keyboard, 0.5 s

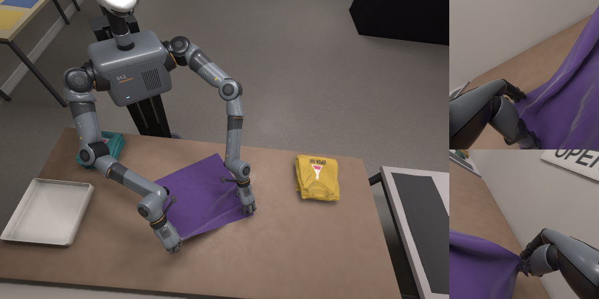R -124 969 90, 13 97 -19, 56 -23 -80, 0, tips 16 43 124, 24 53 126, 6 50 126, -13 48 121. L 165 1056 286, -1 100 -3, -42 2 91, 82, tips 17 1 124, 28 -95 127, 6 -99 124, -17 -99 121. Base. Camera 1085, 6 87 49, 100 -7 0

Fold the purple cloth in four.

L> d8 s7 x13 thumb 0 -7 0 index -1 9 0 middle 0 8 0 ring 0 8 0
